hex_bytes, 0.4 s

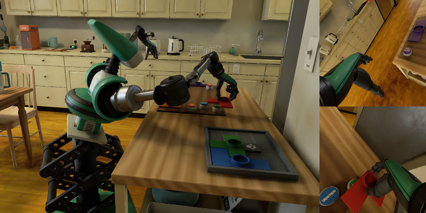R 335 334 1159, 1 100 0, 98 -1 18, 46, tips 15 14 124, 24 76 125, 6 75 126, -10 43 56, -22 42 51. L -57 227 1821, 0 100 0, -66 0 -76, 96, tips 15 12 123, 21 -106 124, 4 -106 125, -12 -107 122, -28 -104 102. Base. Camera 1284, 1 32 95, 100 -2 0

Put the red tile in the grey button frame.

35F7A9807800800800ABF800800800800800800800800800800800800800800800800800800800800800000800800800800800800800800800800800800800800800800800800
